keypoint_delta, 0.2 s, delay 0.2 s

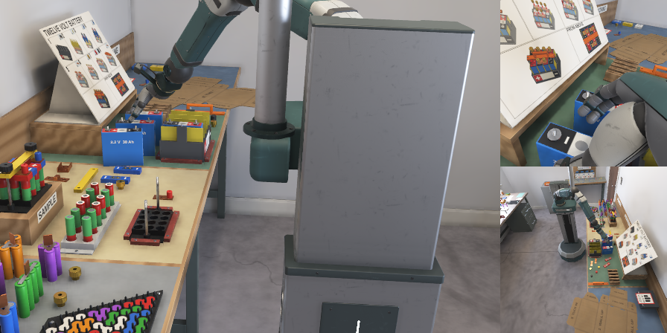R -317 489 1586, -59 81 -5, -8 0 100, 60, tips 15 9 125, 21 84 125, 4 84 125. Base. Camera 1431, 1 37 93, 100 -4 0

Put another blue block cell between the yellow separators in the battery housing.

R501508500501501495500501504t500500500i500500500m500500500 B500500500
